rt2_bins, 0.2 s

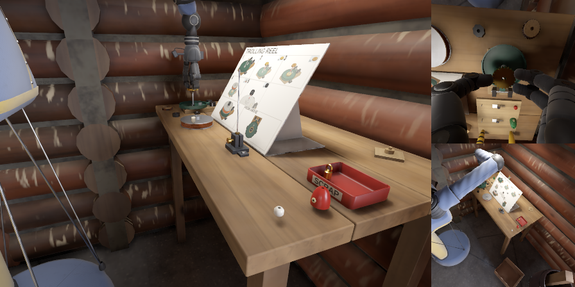R 712 209 941, -2 0 -100, 5 100 0, 37, tips 0 -30 159, 15 29 161, -15 30 160. Base. Camera 404 -792 1083, 36 86 -36, 92 -38 0

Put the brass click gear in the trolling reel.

0 128 129 124 128 128 128 218 128 128 128 128 128 128 128 128 128 128 128 128
